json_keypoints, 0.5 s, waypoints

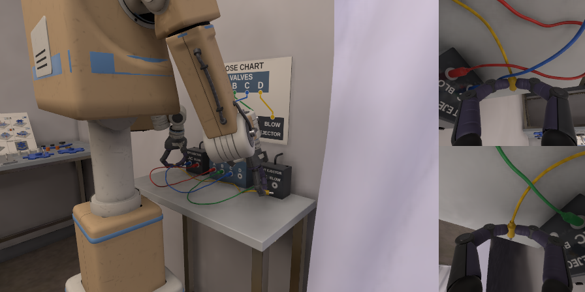R 389 -192 941, 14 -26 -95, 86 51 -2, 8, tips 0 -13 129, 0 11 130. L 330 236 948, 8 29 -96, -99 14 -4, 7, tips 0 13 130, 0 -11 131. Base. Camera -220 -663 1257, 65 73 -21, 75 -67 0
{"right": {"points": [372.8, -160.6, 1055.7, 377.4, -199.1, 941.3, 401.3, -185.1, 940.9], "thumb": [0.0, -13.1, 129.4], "index": [0.0, 11.3, 130.1]}, "left": {"points": [321.2, 201.4, 1062.7, 316.7, 237.7, 947.5, 343.8, 233.8, 948.5], "thumb": [0.0, 13.3, 129.5], "index": [0.0, -10.7, 130.5]}, "base": [0.0, 0.0, 0.000]}

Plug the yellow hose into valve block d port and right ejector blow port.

{"right": {"points": [369.5, -123.7, 1071.7, 397.2, -144.6, 956.4, 404.5, -125.9, 956.5], "thumb": [0.0, -5.7, 125.4], "index": [0.0, -1.1, 123.2]}, "left": {"points": [331.8, 124.6, 1072.6, 346.4, 159.6, 958.3, 362.5, 147.7, 958.4], "thumb": [0.0, 4.8, 124.6], "index": [0.0, 2.1, 123.1]}, "base": [0.3, 0.0, 0.000]}
